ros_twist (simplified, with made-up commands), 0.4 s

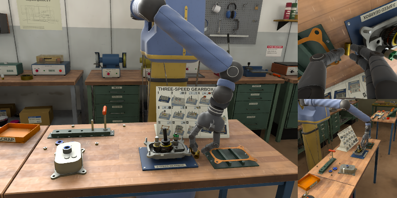R 801 18 48, -9 -23 -97, -34 -91 24, 14, tips 0 -19 177, 15 17 178, -15 17 178. Base. Camera 1659 -272 552, -95 6 -31, 6 100 2

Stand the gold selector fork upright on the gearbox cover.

twist: {linear: {x: -0.001, y: -0.005, z: -0.017}, angular: {x: 0.00, y: 0.00, z: 0.00}}
gripper: {position: 0.015}
thumb: {thumb_x: 0.000, thumb_y: 0.000, thumb_z: 0.000}
index: {index_x: 0.000, index_y: 0.000, index_z: 0.000}
middle: {middle_x: 0.000, middle_y: 0.000, middle_z: 0.000}
cmd_vel: {linear: {x: 0.000, y: 0.000}, angular: {z: 0.000}}
